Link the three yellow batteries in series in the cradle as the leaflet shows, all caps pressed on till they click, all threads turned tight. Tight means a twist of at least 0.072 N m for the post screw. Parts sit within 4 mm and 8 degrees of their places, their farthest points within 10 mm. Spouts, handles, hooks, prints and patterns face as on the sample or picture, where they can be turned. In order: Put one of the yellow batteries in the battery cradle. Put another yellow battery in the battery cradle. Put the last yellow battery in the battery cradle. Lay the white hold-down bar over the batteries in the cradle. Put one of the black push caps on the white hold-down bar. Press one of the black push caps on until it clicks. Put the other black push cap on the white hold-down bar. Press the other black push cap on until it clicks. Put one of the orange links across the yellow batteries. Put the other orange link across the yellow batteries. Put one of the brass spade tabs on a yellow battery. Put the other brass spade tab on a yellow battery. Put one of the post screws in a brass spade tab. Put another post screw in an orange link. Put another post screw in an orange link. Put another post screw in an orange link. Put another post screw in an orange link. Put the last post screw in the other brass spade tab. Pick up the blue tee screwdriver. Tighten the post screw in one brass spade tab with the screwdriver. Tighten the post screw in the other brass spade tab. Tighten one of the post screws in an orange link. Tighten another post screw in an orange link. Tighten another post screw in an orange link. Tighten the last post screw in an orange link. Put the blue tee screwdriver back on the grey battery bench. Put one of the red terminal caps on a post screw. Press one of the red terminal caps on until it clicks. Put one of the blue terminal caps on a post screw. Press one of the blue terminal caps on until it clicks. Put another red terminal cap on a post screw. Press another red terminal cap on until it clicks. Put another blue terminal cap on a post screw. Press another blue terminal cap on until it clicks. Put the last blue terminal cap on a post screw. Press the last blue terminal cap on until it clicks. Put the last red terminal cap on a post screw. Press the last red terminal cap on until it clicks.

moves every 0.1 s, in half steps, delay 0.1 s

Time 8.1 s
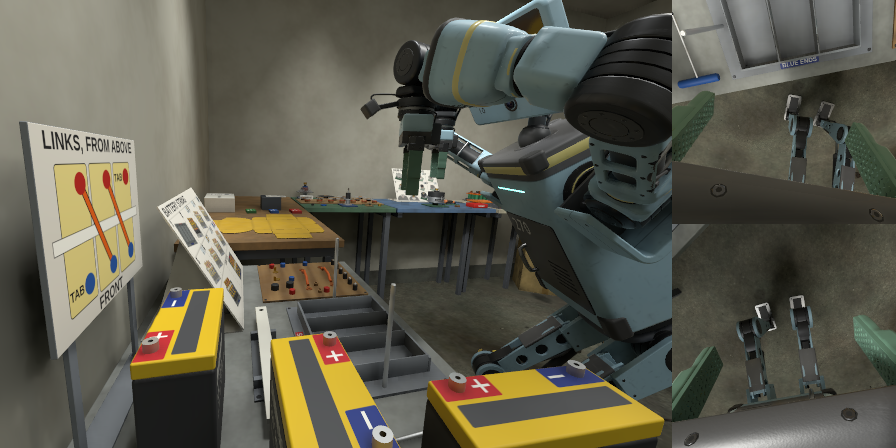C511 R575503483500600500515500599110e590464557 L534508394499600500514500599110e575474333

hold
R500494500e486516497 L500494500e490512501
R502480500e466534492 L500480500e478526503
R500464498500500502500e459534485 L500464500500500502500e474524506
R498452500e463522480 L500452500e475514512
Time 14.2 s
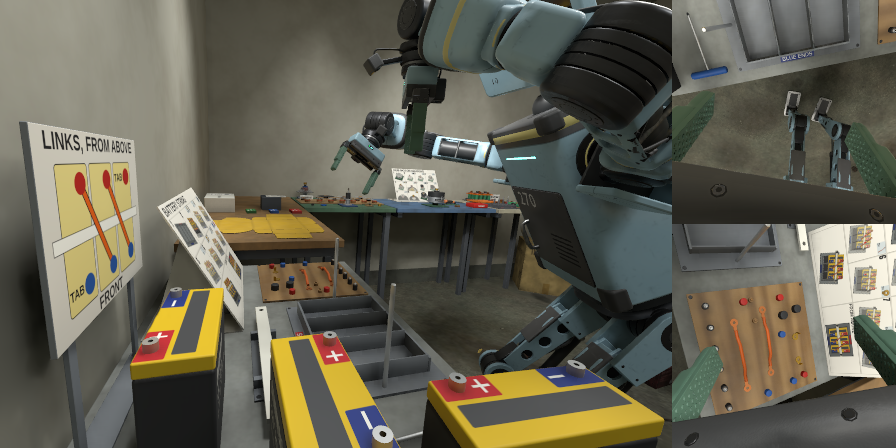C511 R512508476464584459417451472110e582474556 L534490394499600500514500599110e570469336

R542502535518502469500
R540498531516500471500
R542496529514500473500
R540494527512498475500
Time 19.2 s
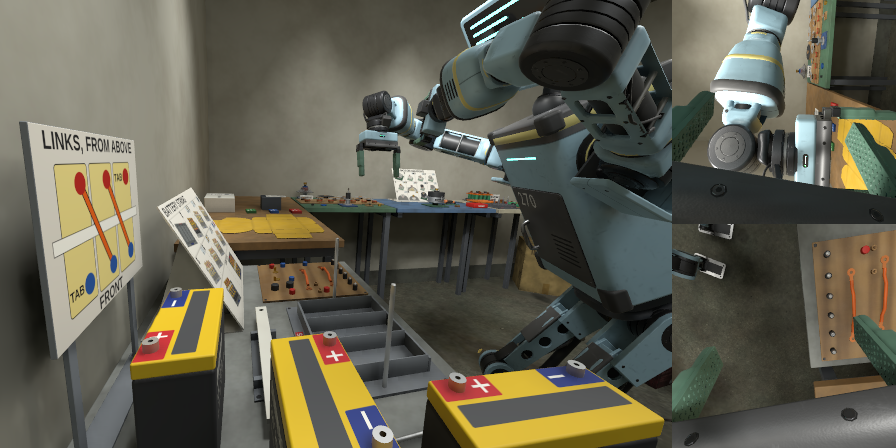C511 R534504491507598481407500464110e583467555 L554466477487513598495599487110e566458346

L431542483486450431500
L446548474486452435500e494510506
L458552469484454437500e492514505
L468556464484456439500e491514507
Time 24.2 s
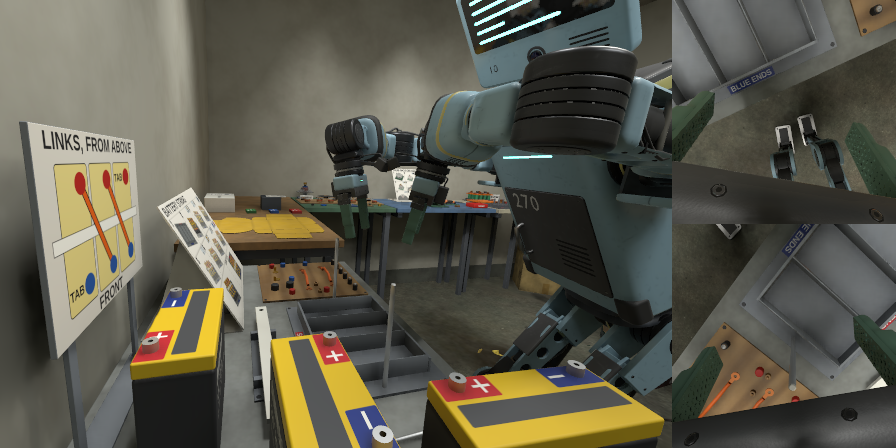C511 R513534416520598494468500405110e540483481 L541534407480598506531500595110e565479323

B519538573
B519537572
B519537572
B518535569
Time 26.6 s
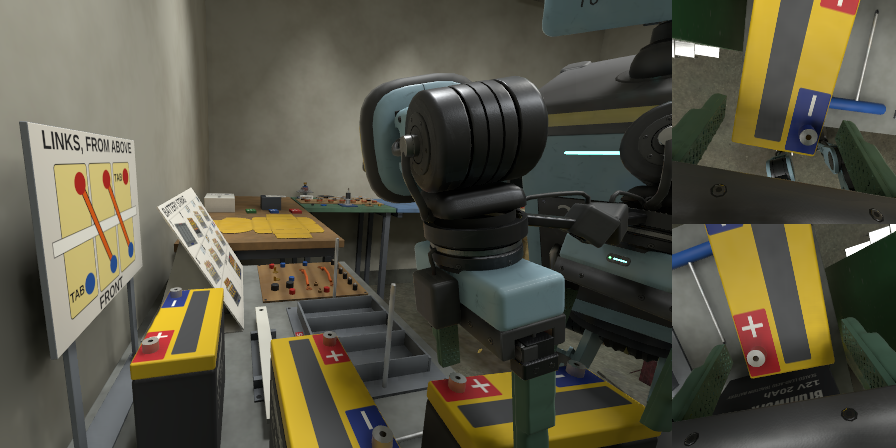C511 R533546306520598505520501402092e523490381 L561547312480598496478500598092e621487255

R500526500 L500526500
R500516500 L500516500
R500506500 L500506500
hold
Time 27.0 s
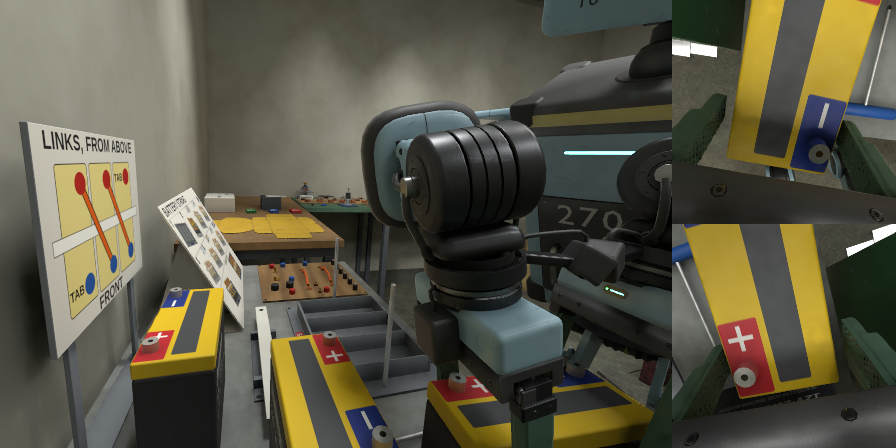C511 R533551306520598505520500402092e523493380 L561552312480598496479500598092e621490255

R500500500
hold
R500500500500500500460 L500500500500500500460
R500500500500500500460 L500500500500500500460
R500500500500500500460 L500500500500500500460
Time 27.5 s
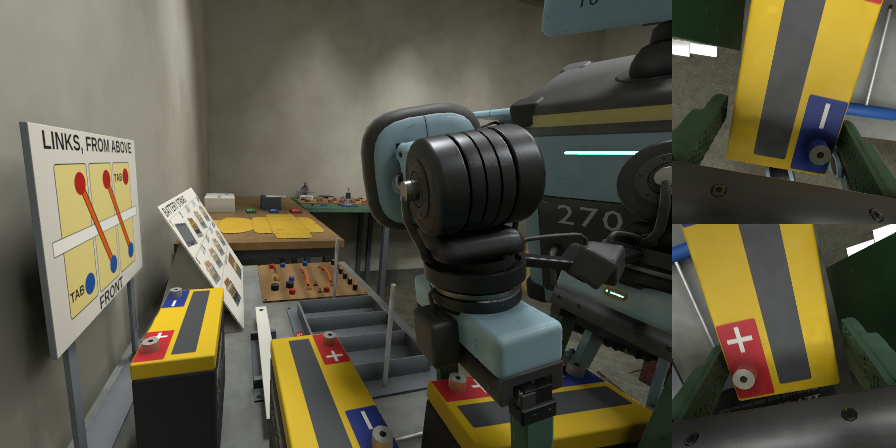C511 R532551306520598505520501402079e523493380 L561552312479598496479500598077e621490255

R500500498498500500460 L500500500500500500460
R500500496498500500490 L500500500500500500490
R500500496498500500490 L500500500500500500490
R500500496498500500490 L500500500500500500490
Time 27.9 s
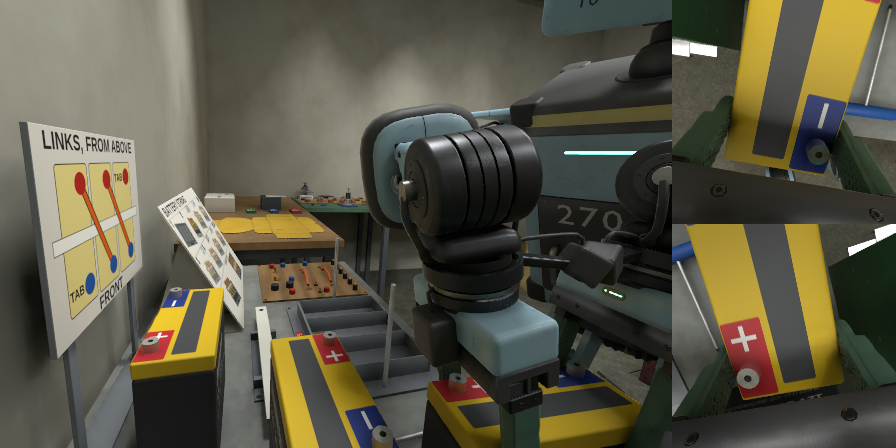C511 R532551307520598505520500402077e523493381 L561552312480598495479500598077e620490255

hold
hold
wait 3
R500494496 L500494500
R500488496e500486498 L500488500e498486498
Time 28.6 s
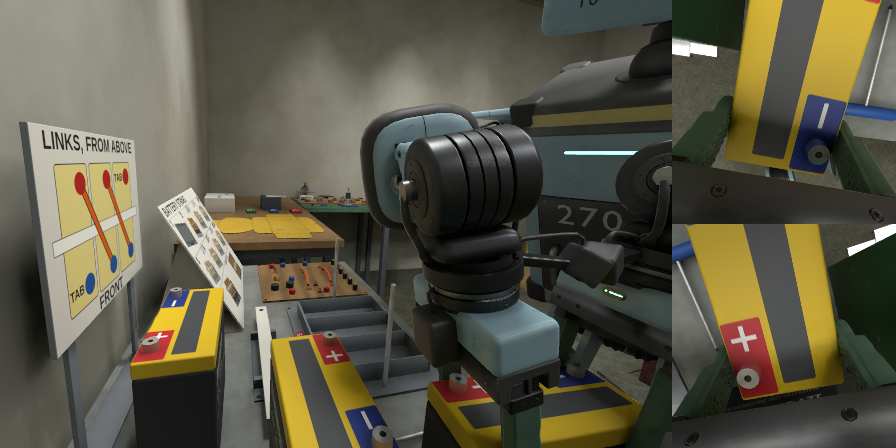C511 R532551307520598505520501402077e523493381 L561552312480598495479500598077e620490255

R500482496 L500482500
R500476496 L500478500
L500476500
R500472498 L500472502
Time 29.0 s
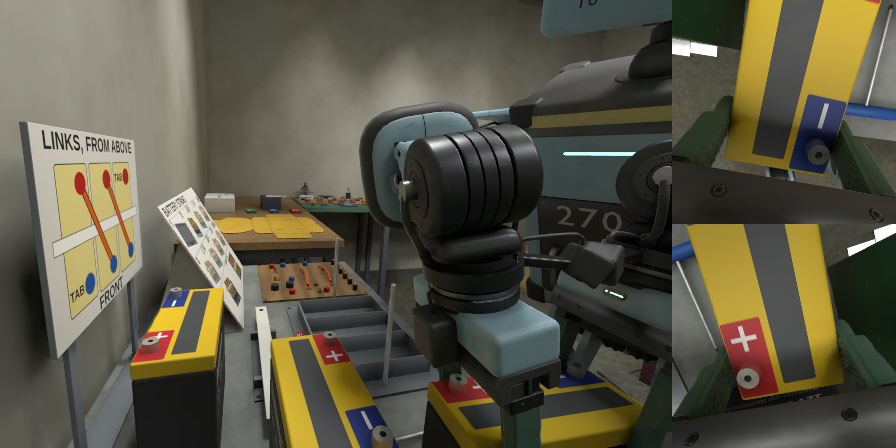C511 R532551306520598505520501402077e523492381 L561552311480598496479500598077e620489255

R502460498 L502462504
R502448500 L504448504
R504440500 L504442504
R502426500 L506426504
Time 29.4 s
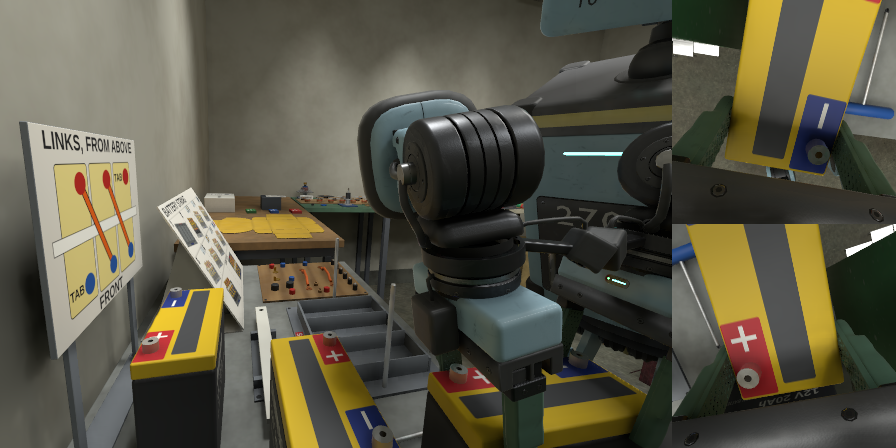C511 R532546306521598505520500402077e523489381 L561547311480598496479500598077e620486255

R500436500 L506436504
R500454500 L504454504
R500476502
L504478506
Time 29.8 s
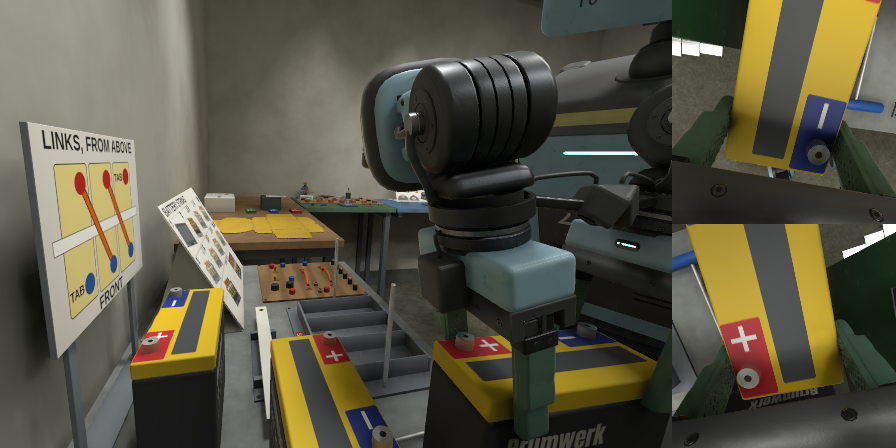C511 R532540306521598505520500402077e523487381 L561541311480598496478500598077e621483255

R500476502
hold
L506476506
R500470502 L506470506
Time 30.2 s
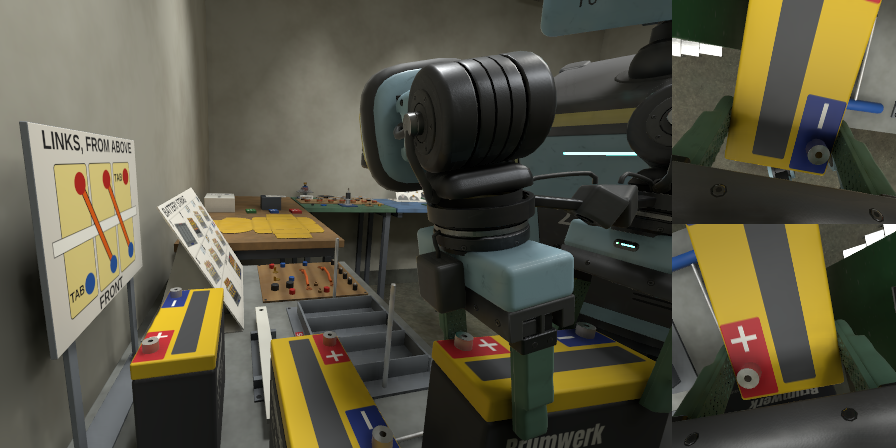C511 R532540306521598505520500402077e523486381 L561541311480598495478500598077e621483255

R500464502 L504462504
R500450502 L504450504
R500438502 L506440506
R500424500 L506426504e504464502
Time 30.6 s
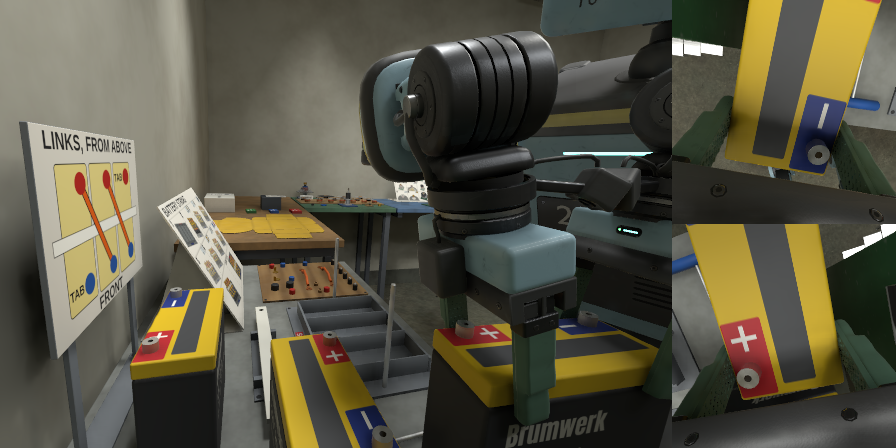C511 R532535306521598505520500402077e523484381 L561535311481598496479500598077e621480255

R500414500 L506416504e504462502
R500404500e508446495 L506404504e506444504
R500400502 L506400506e504450506
R498394504498500502500 L503396508
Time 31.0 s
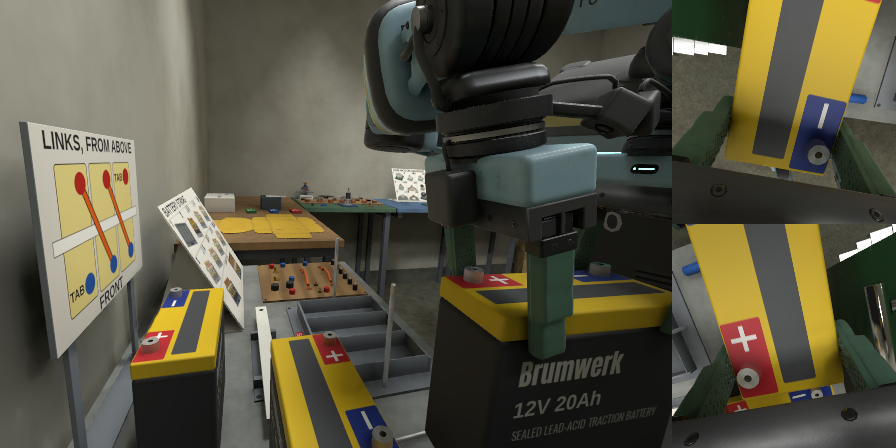C511 R532520306521598505520500402077e524475380 L561520311481598496478500598077e621472256

R498400506 L503402510e501450512
R495408510500496502500 L501408518500498502500e495448518
R493414516500492502500 L498414530500492502500e482452527
R488424525498488502500 L491426544498488504500e474454532
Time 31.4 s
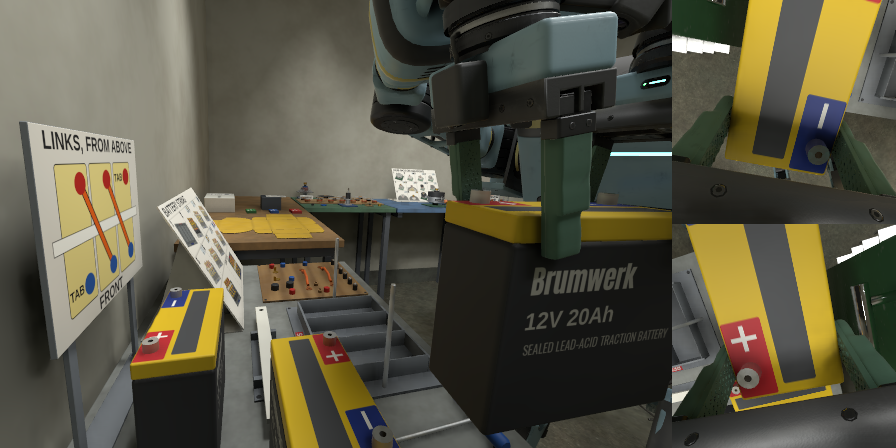C511 R532504307521598506525500403077e526468380 L560505313481598495474500597077e619464259

R486438535500484502500 L486440557498484502500e465458540
R481452543500478500500e488476527 L481452569500480502500e456462553
R481462549500476500500e486474535 L479462579500476502500e452462561
R481468549500474500500e484476537 L477468579498476502500e452466567
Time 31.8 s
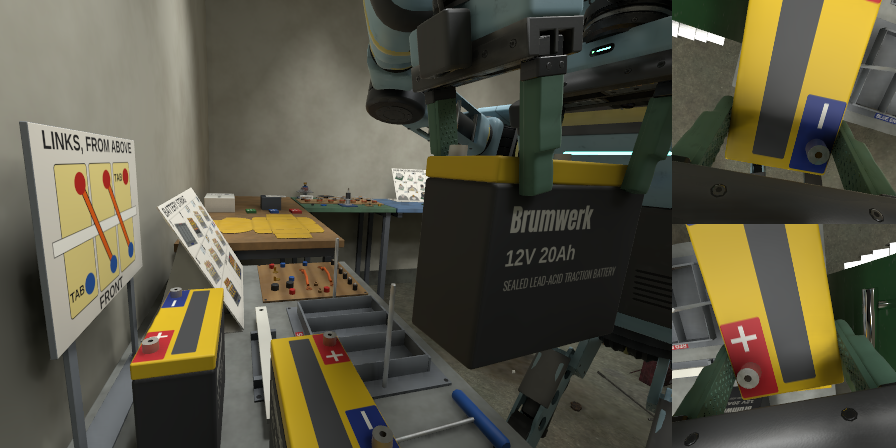C511 R528498315520598508540500409077e523464386 L555499326482598492458500591077e609457270

R483472547500476500500e488478535 L479472575498476502500e456472565
R485474539502480500500e490478529 L484476563500480502500e468476558
R488476529502484502500e494478524 L489476551500486502500e477480549
R493476520500490502500e497482516 L494476534498490502500e486484535
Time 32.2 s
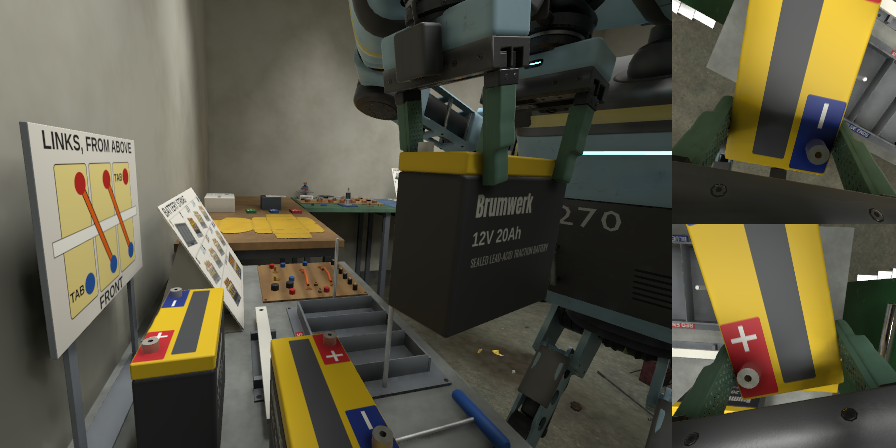C511 R525498324518598512555500416077e520462392 L549498339484598490444499583077e601454281

R495476512500494502500e499488510 L500476524498494502500e490486527
Re502492502 L505478516e497488514
Re504490500 Le501488508
Re504490498 L508476507e502488506
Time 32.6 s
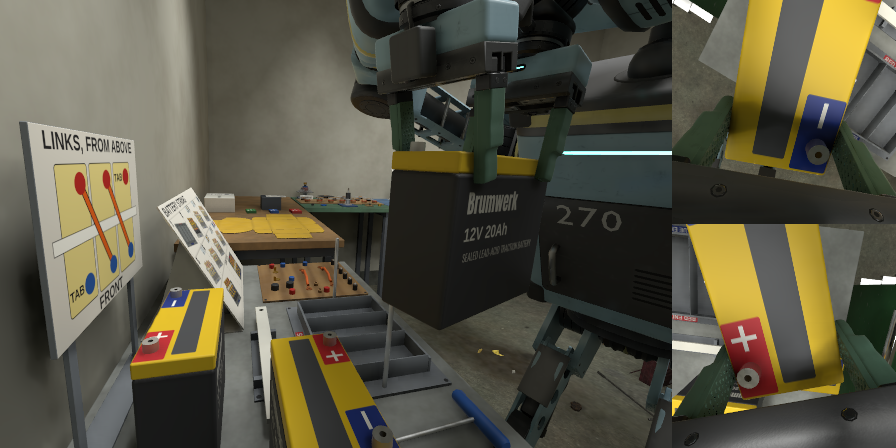C511 R525498325518598512558500418077e519461394 L548498341484598489441500581077e599453284

Re504490498 Le502490504
Re504490498 Le502490504
Re504490498 Le504488504
Re504490498 Le504488504 B500499499
Re504490498 Le502490504 B500496494
Re504490498 Le502490504 B500490484
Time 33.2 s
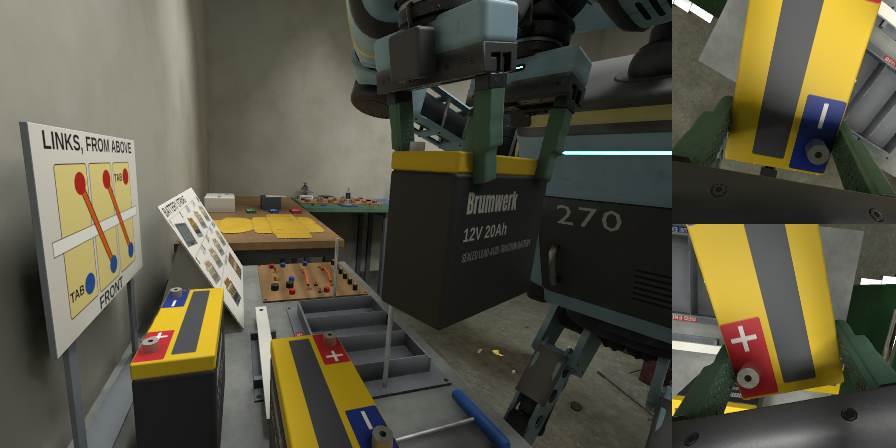C511 R524498326518598512557500418077e519461395 L548498342484598489442500581077e598453285

Re504490498 Le504490504 B499482472
Re504490498 Le504490504 B499476462
Re504490498 Le504490504 B499471455
Re504490498 Le504490504 B499468450
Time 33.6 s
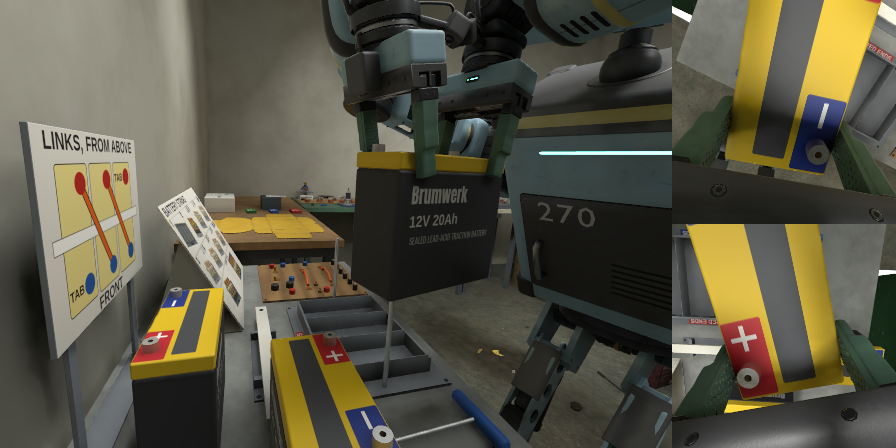C511 R513498347519598510548500412077e515461417 L538498361483598491451500587077e582453298

R500476502e504490496 Le504490506 B498467449
Re504490496 Le504490504 B498468449
Re504490496 Le504490504 B499471453
Re504490496 Le504488504 B499474459
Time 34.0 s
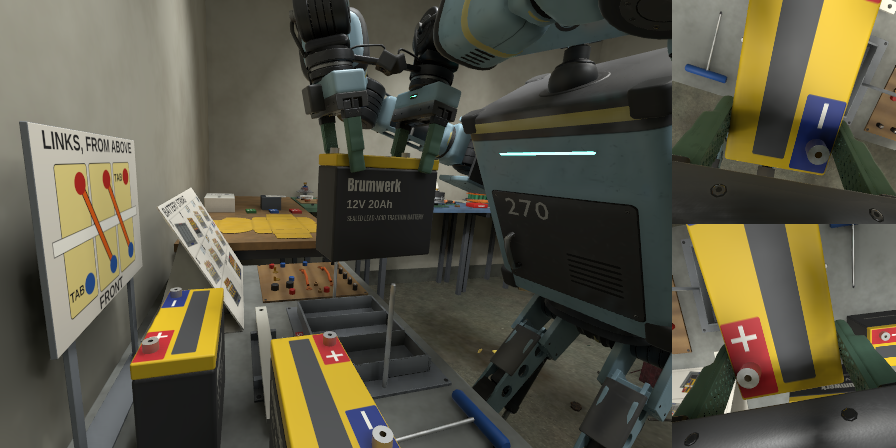C511 R501498380520598507534500406077e514461448 L527498390481598494465500594077e562453320

Re504490496 Le504488504 B499480468
R502478494500500500500e504490496 Le506488502 B499486478
Re504490496 Le504490502 B500494489
R503476492e504490496 Le504492504
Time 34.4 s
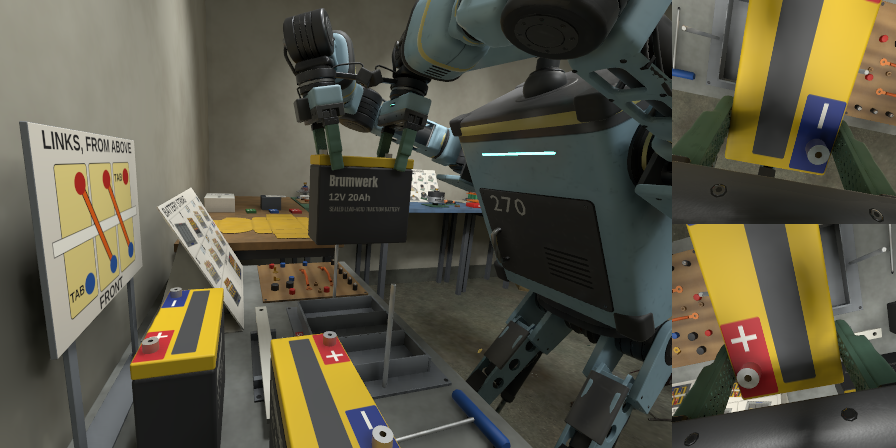C511 R497498397521598506527500404077e515461462 L524498404481598495472500596077e554453332

Re502492496 Le504488502
Re502492496 Le506488502
Re502492496 Le506488504
Re502492496 Le504490502
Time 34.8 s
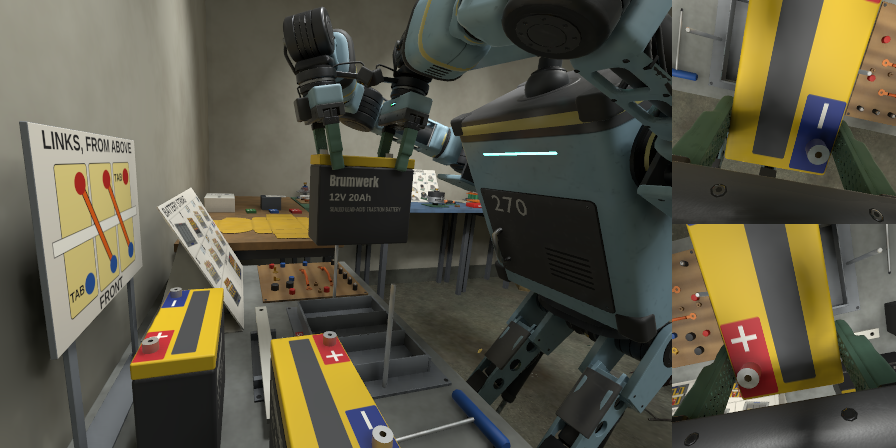C511 R497498395521598505527499404077e515461461 L525498402481598494472500596077e554453331

Re504490496 Le504490502
Re504490496 Le504490502
Re504490496 Le504490502
Re504490496 Le504490502
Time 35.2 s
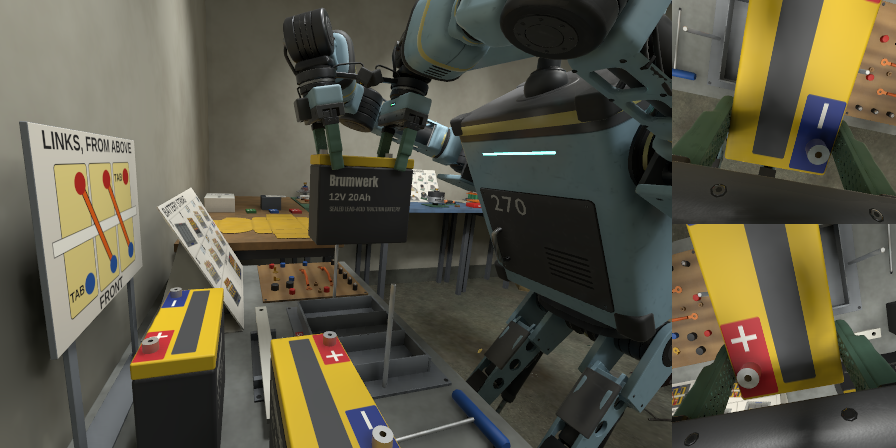C511 R497498395521598506527500404077e515461462 L525498402481598495472500596077e554453331

R504478500 L508478503500500500500
hold
R504478500
R504480500 L508480501
R504484498500500502500e504486494 L508484499
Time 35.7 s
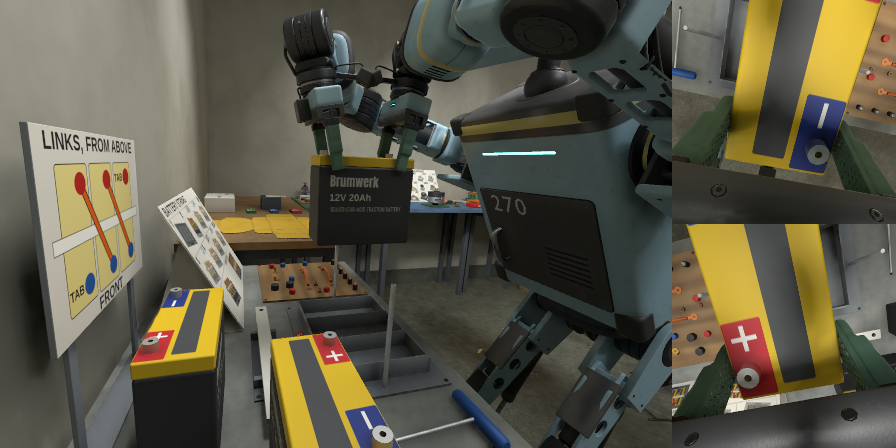C511 R498498395521598506527500404077e515461462 L525498402482598495472500596077e554453331

R506496496e504484494 L510494497
R506504494e504488496 L510504495
R508518495e498504496 L510518495
R506528494500498500500e496512496 L510528497
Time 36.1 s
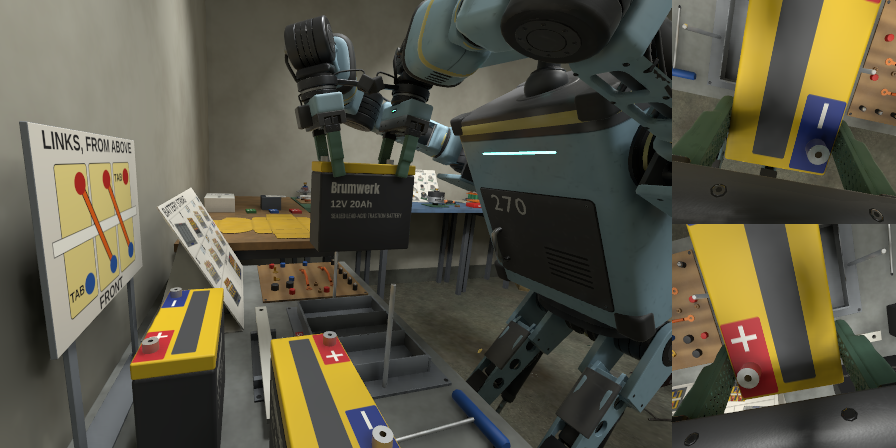C511 R498503394521598506527500404077e515462462 L525503401481598495472500596077e553456329

R506540496e494520498 L510538499
R506544498e494522500 L508542499500500500500
R506548500e492532501 L508546501
R506548500e494530506 L508546501
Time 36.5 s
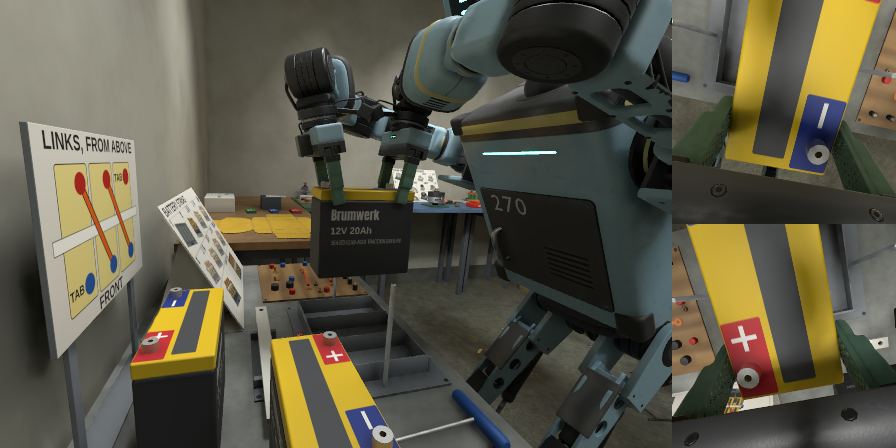C511 R499517393521598506527500404077e513469463 L526517401481598495472500596077e551463328

R506548500e494528502 L508546501e496512500
R506546500e496528502 L508544501e490530501
R504536500e498528502 L506536502e490534501
R506530500e498528500 L506528502e492526501
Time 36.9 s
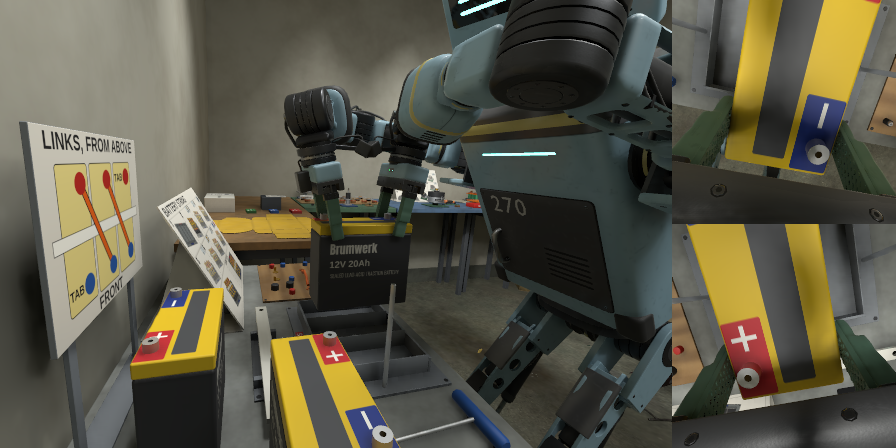C511 R499532393521598506527500404077e512477463 L526532401481598495472500596077e549472328

R506514500e498514498 L506512502e500512502
R506500500e500504500 L508498501e500500502
R506488500e500496500 L508486501e502494502
Re500492500 Le504488502
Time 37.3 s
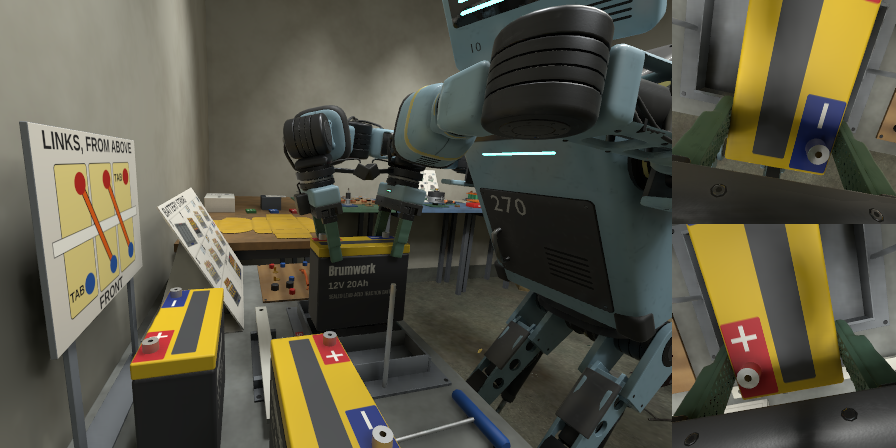C511 R498539393521598506527500404077e511481463 L526539401482598495472500596077e549475328

Re500490500 L506476500e504490502
R504476500e500490500 Le504490502
Re500490500 Le504490502
Re500490500 Le504488502
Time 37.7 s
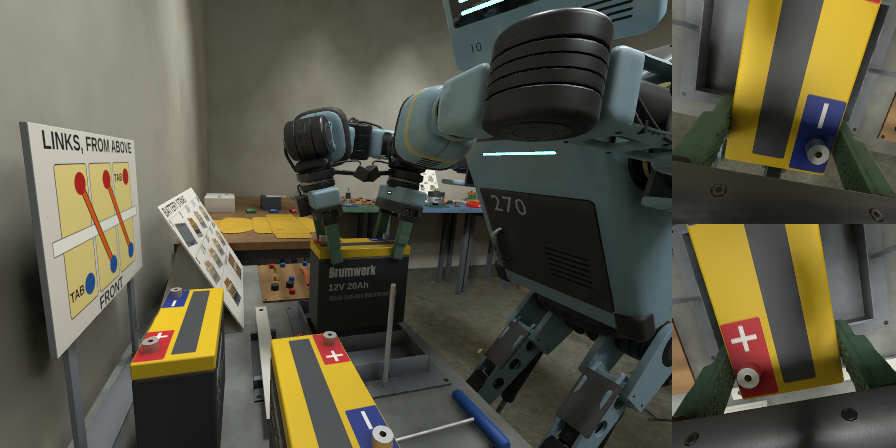C511 R499539393521598506527500404077e511481463 L526539401482598495472500596077e549475328

Re500492500 Le504488502
R504480500e500488498 L506478500e504490502
R504482500e500490498 L506482500e504490498
R504488500500498502500e500496498 L506490500e500494500
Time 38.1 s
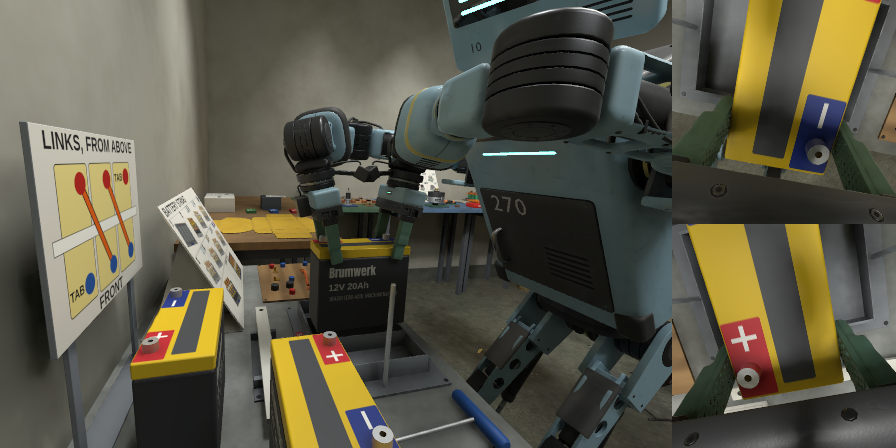C511 R499540393521598506527500404077e511481463 L526540400482598495472500596077e549475328

R506496498e500500498 L506496500500500502500e500498500
R506502500500498502500e500502498 L506504500e500502498
R506506500e500504498 L506508500e500504502
R506508500e500506496 L506508500e498508502
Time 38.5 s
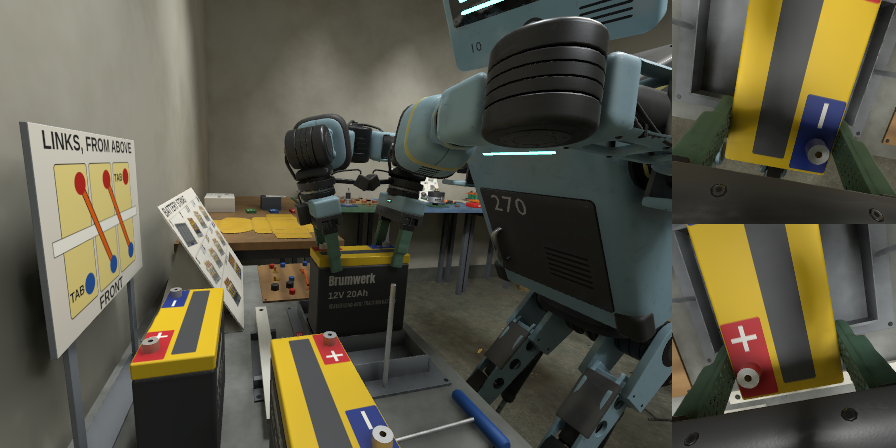C511 R499545393520598506527500404077e511484463 L526545400481598495472500596077e548478328

R506508500e500506496 L506506500e498508502
R506504500e500504496 L506502500e498504502
R506500500e500502496 L506500500e498502502
R506494500e500498498 L506494502e500498502
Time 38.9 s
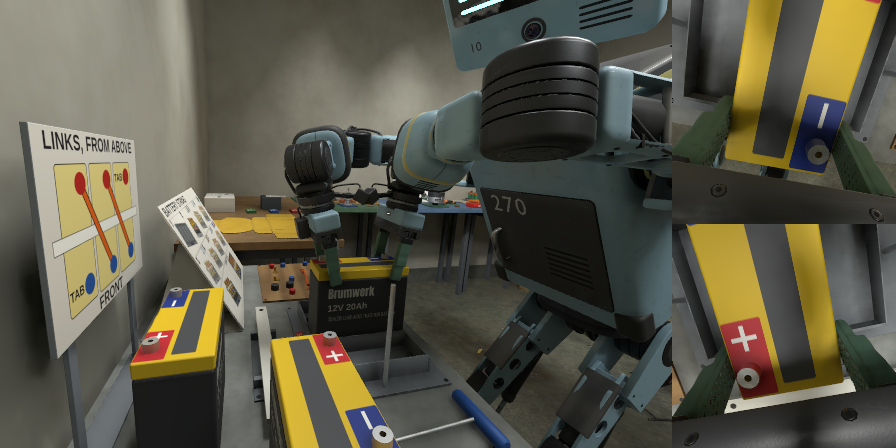C511 R499550393521598506527500404077e511486462 L526550400481598495472500596077e548481329

R504492500e500498498 L504492502e500496502
R504494500e500498498 Le498496502
Re500498498 Le498496502
Re500498500 Le500496502
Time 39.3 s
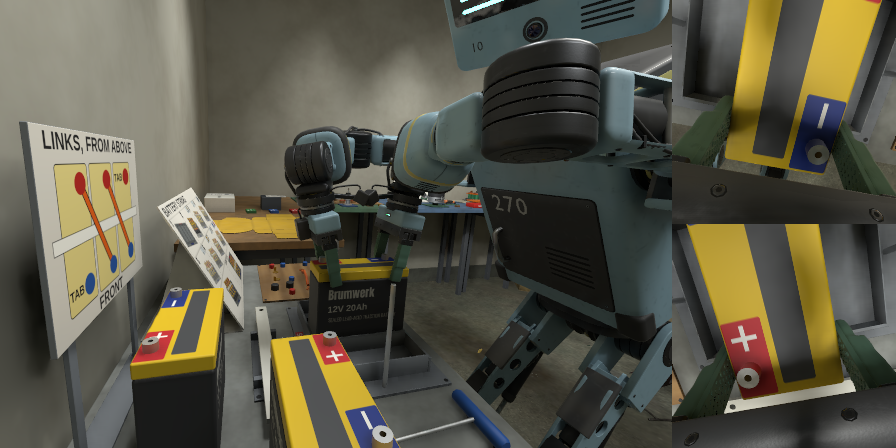C511 R499550393521598506527500404077e511487462 L526550400481598495472500596077e548481329

Re500498500 Le500496502
Re500498498 Le498496502
Re500496498 Le498496502
R500480500500500500500 L504480500
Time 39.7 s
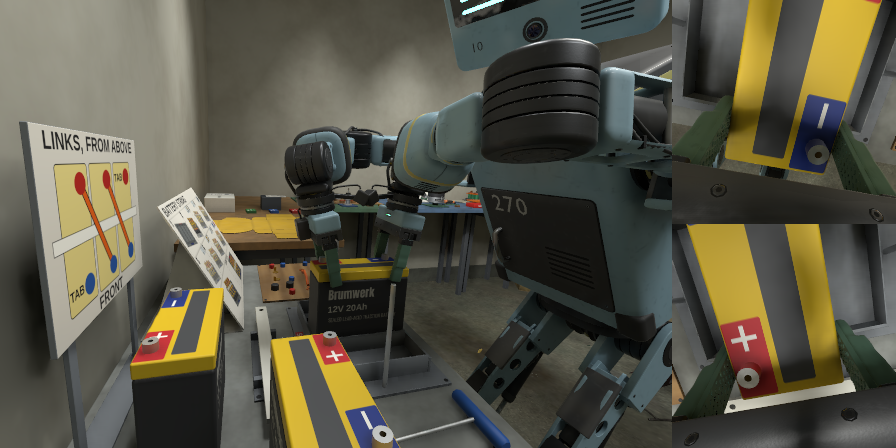C511 R499550393521598506527500404077e511487462 L526550400481598495472500596077e548481329

hold
L504480502500500500500
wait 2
R502480500 L506478500
hold
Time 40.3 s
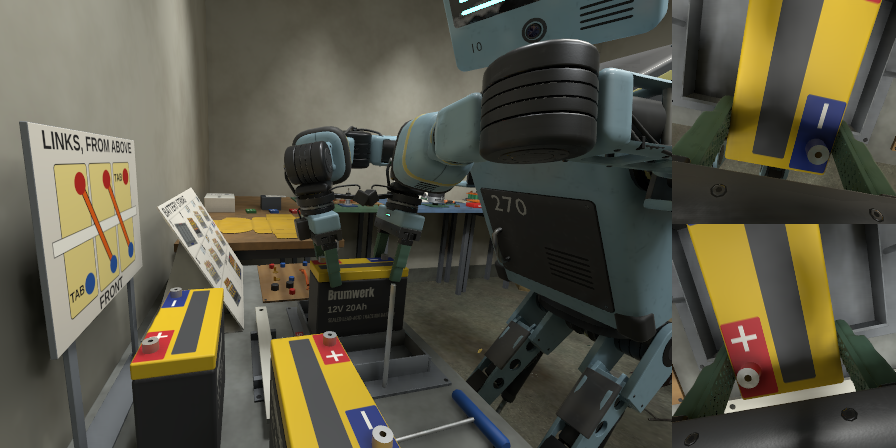C511 R499550393521598506527500404077e511486462 L526550400481598495472500596077e548481329

hold
hold
R504498500500500500513 L504498502500500500513
hold
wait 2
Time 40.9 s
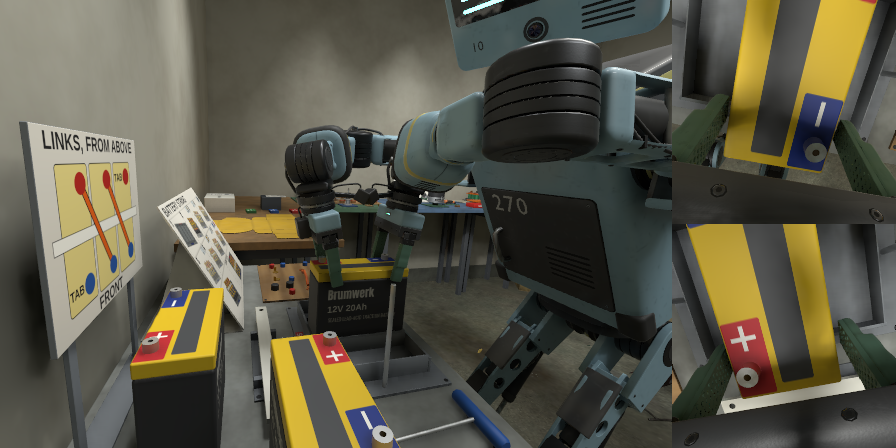C511 R499549393520598506527500404090e511486462 L526549401481598495472499596090e548481329

hold
L502502498
R502502502 L502502498
R504506502500498502500 L500506500500498502500
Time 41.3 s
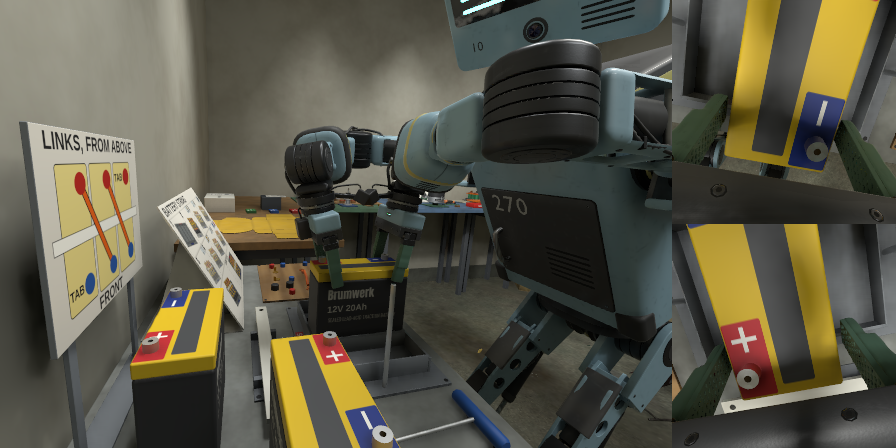C511 R499550393521598506527500404090e511487462 L527550400481598495472500596090e548482329

L500506500
R502494500 L502494500
R500480500 L500482500
R500470500 L500472500
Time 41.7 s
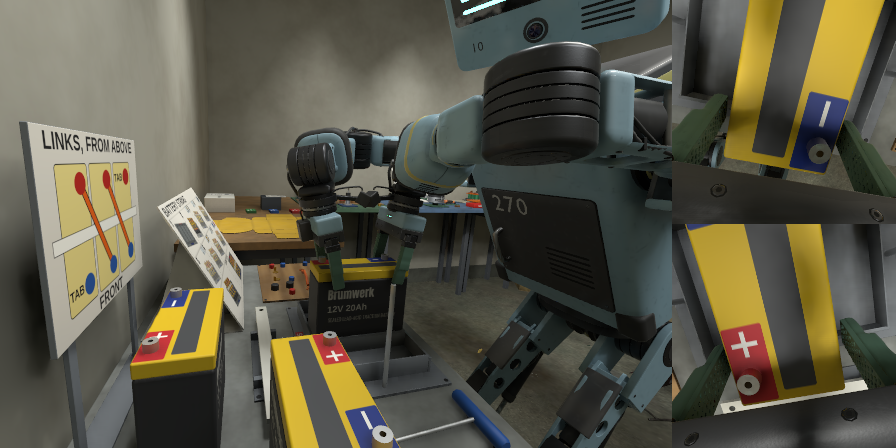C511 R499550393520598506528500404090e511486463 L527550400481598495471499596090e548481329

R498464500 L500464498
R498456498500502500500 L498456496500502500500
R494454496500508500520 L495454490500508500520
R486458493500520500500e502472498 L490456475500518500500
